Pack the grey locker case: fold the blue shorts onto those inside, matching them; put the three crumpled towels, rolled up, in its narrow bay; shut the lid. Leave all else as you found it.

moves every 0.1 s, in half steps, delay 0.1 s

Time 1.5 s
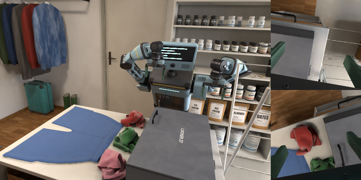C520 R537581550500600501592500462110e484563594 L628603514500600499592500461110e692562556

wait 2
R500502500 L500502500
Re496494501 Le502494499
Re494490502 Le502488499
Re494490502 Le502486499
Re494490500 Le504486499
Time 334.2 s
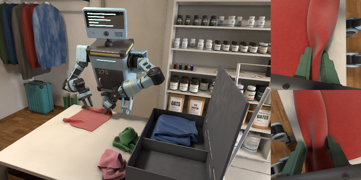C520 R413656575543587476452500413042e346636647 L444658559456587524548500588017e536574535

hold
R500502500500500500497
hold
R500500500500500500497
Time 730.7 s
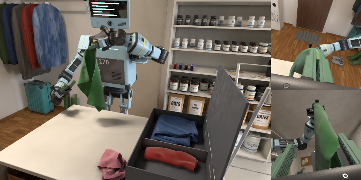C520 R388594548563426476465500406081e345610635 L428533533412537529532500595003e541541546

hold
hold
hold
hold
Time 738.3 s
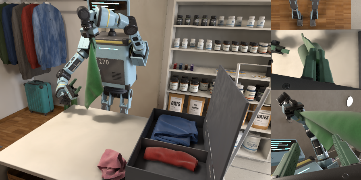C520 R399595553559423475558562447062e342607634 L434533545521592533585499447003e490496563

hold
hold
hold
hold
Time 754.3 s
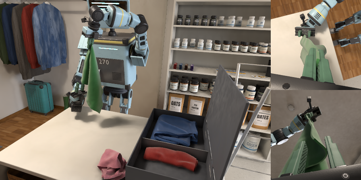C520 R410587534524405483443500418034e381614614 L428533533473592528573501569003e506493562

hold
hold
hold
hold
R503482495
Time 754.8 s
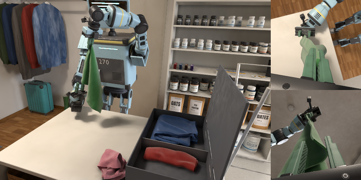C520 R410587534524405483443500418034e381614615 L428533533473592528573501569003e506493562

R505466490498500501500
R507460489
R508460491500500500497
R509462495
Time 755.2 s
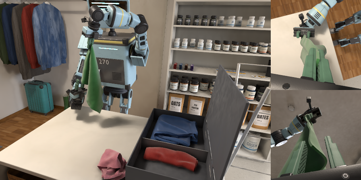C520 R412580532525404484443499418034e380613614 L428533533473592528573501569003e506493562

R509466495500500500494
R510472497
R508476498
R504488499
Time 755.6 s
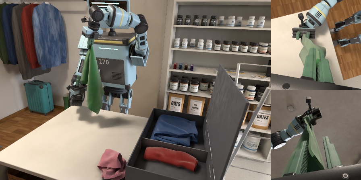C520 R414573531524404484444499417028e380613614 L428533533473592528573501569003e506493562

R500496500
hold
R500500500500500500487
hold
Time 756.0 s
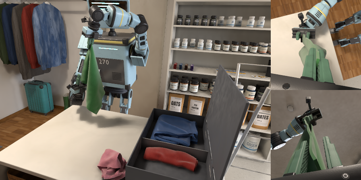C520 R414572531524404484444500417028e380613614 L428533533473592528573501569003e506493562

hold
hold
R500500500500500500493
R500500500500500500493
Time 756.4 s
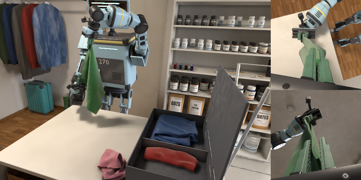C520 R414572531524404484444500417008e380613614 L428533533473592528573501569003e506493562

R500500500500500500495
hold
hold
hold
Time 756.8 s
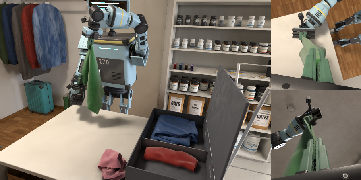C520 R414572531524404484444500417003e380613614 L428533533473592528573501569003e506493562

hold
hold
hold
hold
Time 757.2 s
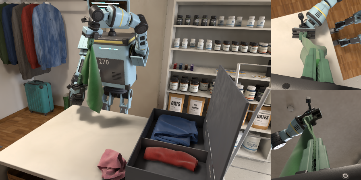C520 R414572531524404484444500417003e380613614 L428533533473592528573501569003e506493562

hold
hold
hold
hold
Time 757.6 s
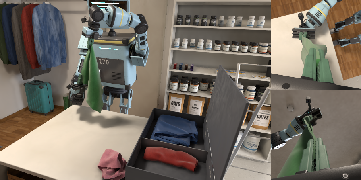C520 R414572531524404484444500417003e380613614 L428533533473592528573501569003e506493562

hold
hold
hold
hold
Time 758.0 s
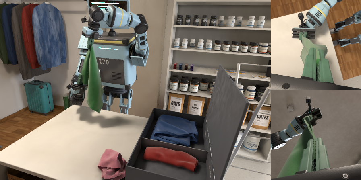C520 R414572531524404484444500417003e380613614 L428533533473592528573501569003e506493562

hold
hold
hold
hold
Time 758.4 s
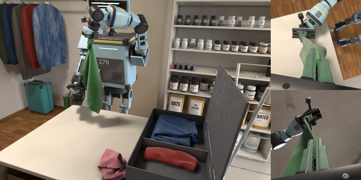C520 R414572531524404484444500417003e380613614 L428533533473592528573501569003e506493562

hold
hold
hold
hold
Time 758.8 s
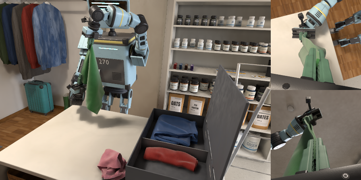C520 R414572531524404484444500417003e380613614 L428533533473592528573501569003e506493562

hold
hold
hold
hold
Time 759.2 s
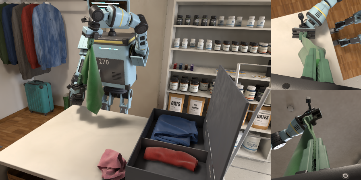C520 R414572531524404484444500417003e380613614 L428533533473592528573501569003e506493562

hold
hold
hold
hold
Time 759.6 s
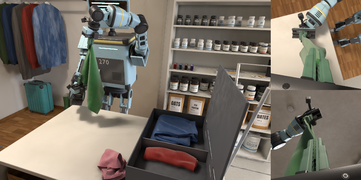C520 R414572531524404484444500417003e380613614 L428533533473592528573501569003e506493562

hold
hold
hold
hold
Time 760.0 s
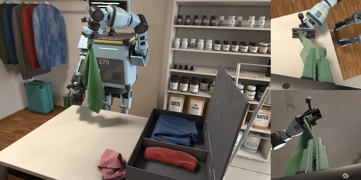C520 R414572531524404484444500417003e380613614 L428533533473592528573501569003e506493562

hold
hold
hold
hold
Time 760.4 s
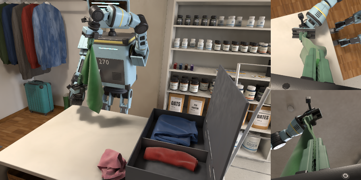C520 R414572531524404484444500417003e380613614 L428533533473592528573501569003e506493562

hold
hold
hold
hold
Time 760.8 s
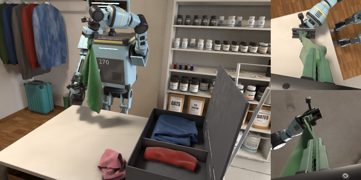C520 R414572531524404484444500417003e380613614 L428533533473592528573501569003e506493562

hold
R496500501504496505500 L500500494503494503500
R490498503506490513500 L502502487507490508500
R489498504508488518500 L503502482510488511500
R488496502508486518500 L503502482510488511500
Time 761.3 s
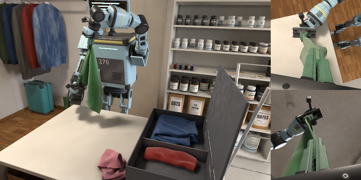C520 R413572531529406482446499416003e376614615 L428533532469590529570501571003e507494561

R488496502510486518500e446488507 L503504482510488511500
R488496502510486518500 L503506482510488511500
R484496501510486518500 L503508482510486511500
R484494501509484520500 L501506485510486511500
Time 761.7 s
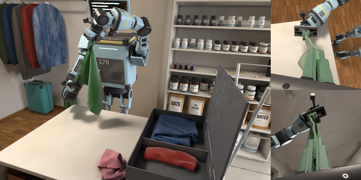C520 R410571531544412480455499411003e365611617 L428534528459585533563501577003e512497558

R484492501511484522500 L503508482511486513500
R482492502511486522500 L502510480511484513500
R479494499509490522500 L502510480512484517500
R476490497508494525500 L503510482511484522500
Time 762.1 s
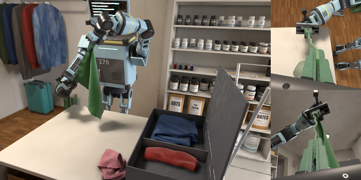C520 R406570531559422479466500406003e354606618 L429536524447578534555500584003e517501555

R473488494509498527500 L503514482512484523500
R473488494509500527500 L503514482511484526500
R472488492509500527500 L503518482510484524500e541530491
R470484491509500527500 L503520482512484523500e537530492
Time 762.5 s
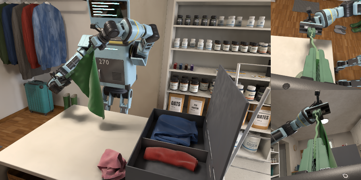C520 R401567530573436475468500405003e342598620 L429539520431564533544501590003e526508552

R472484490509500527500 L502520480512484523500
R475486489511500526500 L500524481512486523500
R480482490509500527500e464444499 L499518484509490527500
R482484491509500527500e468442498 L499520485509494527500
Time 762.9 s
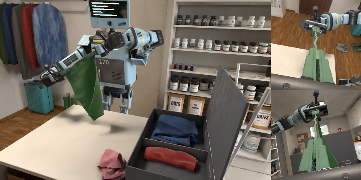C520 R395564528584454471468500405003e333588621 L429544517417548530534500594003e534516550

R482488491508500525500e474448498 L500522487509496527500
R485486492508500525500 L498522486508498525500
R487486492507500523500 L498520486508500525500
R487484492507500523500 L498520488508500525500
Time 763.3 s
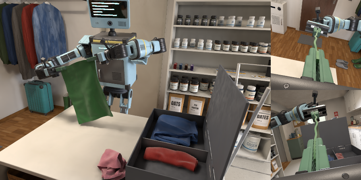C520 R391561526591473469467500405003e327576620 L429548514409528530531500595003e538527547

R487486492507500523500 L498522488507500523500
R489484493507498521500 L498520488507500521500
R491484492509498520500 L496522489507498521500
R491486492508500518500 L497522490506498519500
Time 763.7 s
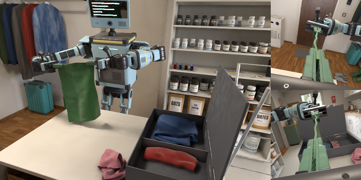C520 R389557525594490468468500405003e325567619 L428553511406510532532500595003e538539545

R494492496504500511500 L498512494504500513500
L499502498
hold
hold
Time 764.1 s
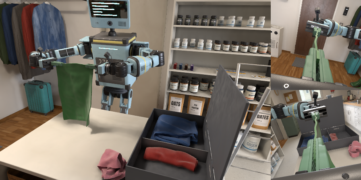C520 R387556523595500468468500405003e324561618 L427555510405500532532500595003e537546544

hold
hold
hold
hold
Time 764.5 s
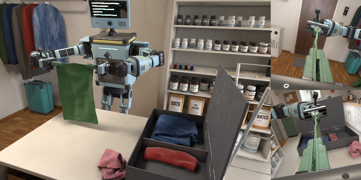C520 R387555523595500468468500405003e324561618 L428555510405500532532500595003e537546544

R500510500e499514498 L499512498502500499500e501516497
R499532496504500499500e498552494 L499534496504500499500e507564489
R500554494e496590489 L499556496506500498500e512610486
R501558496e494602489 L499558496e512622486
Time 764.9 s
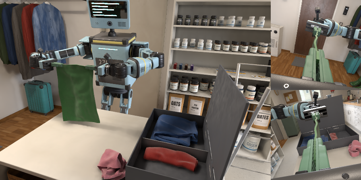C520 R387559523595500468468501405003e324566618 L427559510405500532532498595003e537552543

R501546502e497596490 L502546499e510614491
R499534504e498582492 L501534504498500501500e506596492
R501526504498498501500e499572490 L502526506498500501500e502586493
R501520504e501568489 L502520506496500501500e498584494
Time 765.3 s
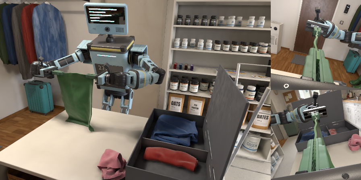C520 R387571523595499467468502405003e323587616 L427571509405500532532497595003e539576541

R503510503496500501500e502562487 L501510504e494576494
R501494504e505536490 L499496504499500503500e491546497
L501492502e494516500
Le496502501
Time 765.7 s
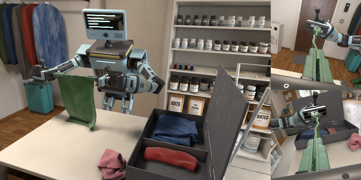C520 R388573523595500468468500405003e324600614 L427573510405500532532499595003e538592540

hold
L500502500500500500500
hold
hold
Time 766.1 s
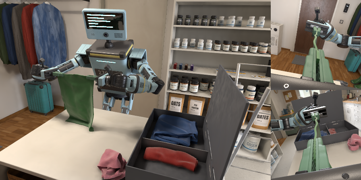C520 R387573524595499468468500405003e324599614 L428573510405500532532500595003e538592540

hold
hold
hold
hold
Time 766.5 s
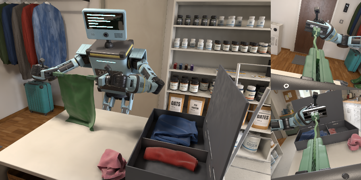C520 R388573524595499468468500405003e324599614 L428573510405500532532500595003e538592540

hold
hold
hold
hold
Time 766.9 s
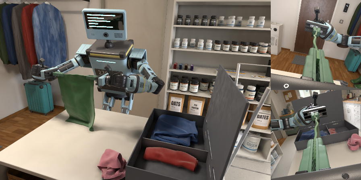C520 R388573524595499468468500405003e324599614 L428573510405500532532500595003e538592540

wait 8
R499492496513498496500 L499492496513500496500
R498482494527498491500 L500482494527500491500
R498478492532500489500 L500478494532500489500
R496482493534500489500 L499480492532500489500
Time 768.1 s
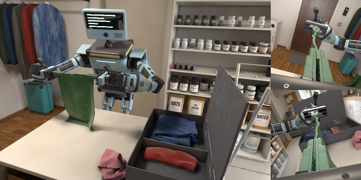C520 R387570523595500468469513406003e324598613 L428570509405500532532486594003e537590539

R496484493532500489500 L498482492533500491500
R498484492532500487500 L496484493533500491500
R498486492532500487500 L498486492533500491500
R498488492532500487500 L499488492533500491500
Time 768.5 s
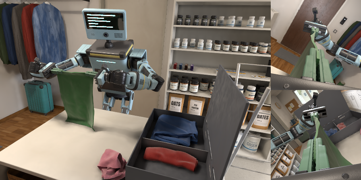C520 R387567521595499469471539412003e323594611 L427566508405499532530462587003e537586538

R498492492532500487500 L498494492534502489500
R498498492532500489500 L498496492532502489500
R495498491532500489500 L497498490533500491500
R495498491532500487500 L497500490533500491500
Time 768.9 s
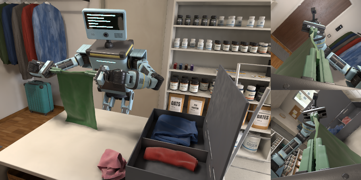C520 R386565519595498469476561424003e323591610 L426565506405499532526439575003e536584537

R497502490532500487500 L497500490533502491500
R497502490532500487500 L497502490532502489500
R496500489532500487500 L496500489532500489500
R496500489532500489500 L496500489533500491500
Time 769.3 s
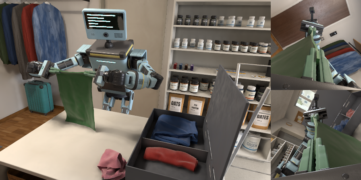C520 R385565517595497469483579441003e323590609 L426565504405498532522421557003e535582536

R496500489534500489500 L498502488533500491500
R496502489532498487500 L498502488533502491500e494486496
R496502489532498487500 L496500487533502491500
R496502489532500487500 L496500487532502489500
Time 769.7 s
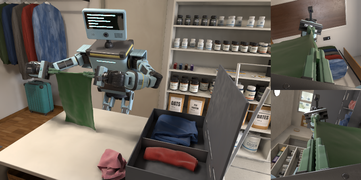C520 R385566515595496469491592462003e324588607 L425565501405496532516408536003e533580536

R494502489532500487500 L496502489532502489500
R494502489532498487500 L497502490533502491500
R496502489532498489500 L496502489533500491500
R498502488532500489500 L496502487533502491500
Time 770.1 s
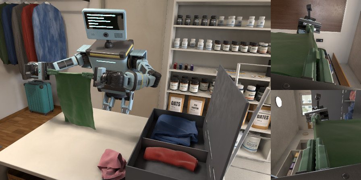C520 R384566512595495469500599485003e324586605 L424566499405495532509401512003e531578535

R496500489532500487500 L496502489533502491500
R494502489532498487500 L497502490532502489500
R494502489532498487500 L496502489532502489500
R497502490532498487500 L496500489531502492500
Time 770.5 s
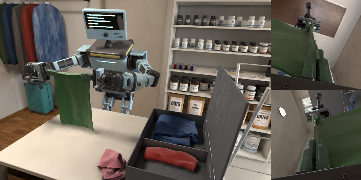C520 R383566510595494469509599509003e325585604 L423566497405495532501401487003e529577534

R497502490532498487500e501486496 L499502490533502491500
R497502490532498489500 L499502492533502491500
R495502491532498489500 L497502490533502491500
R498502492532498487500 L497502490533502491500
